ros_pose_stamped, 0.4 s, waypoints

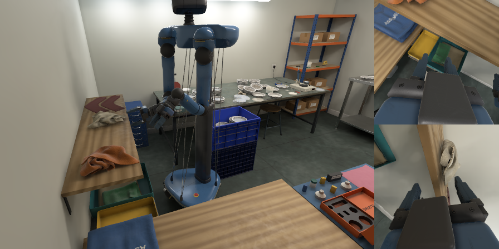R 538 10 1126, 94 -28 -18, 17 -5 98, 88. L 511 301 1177, 76 4 -64, 5 -100 0, 44. Base. Camera 973 1240 1676, -53 -73 -44, -80 60 -2
right_pose: {position: {x: 0.5381, y: 0.0103, z: 1.1258}, orientation: {x: 0.616, y: 0.459, z: 0.383, w: 0.513}}
right_gripper: {position: 0.0880}
left_pose: {position: {x: 0.5105, y: 0.3012, z: 1.1774}, orientation: {x: -0.906, y: -0.024, z: -0.422, w: 0.010}}
left_gripper: {position: 0.0439}
base: {forward: 0.0000, left: 0.0000, turn_left: 0.000}

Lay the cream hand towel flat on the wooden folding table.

right_pose: {position: {x: 0.5672, y: 0.0011, z: 1.1240}, orientation: {x: 0.616, y: 0.460, z: 0.384, w: 0.513}}
left_pose: {position: {x: 0.5104, y: 0.3010, z: 1.1775}, orientation: {x: -0.906, y: -0.024, z: -0.422, w: 0.010}}
base: {forward: 0.0000, left: 0.0000, turn_left: -0.001}
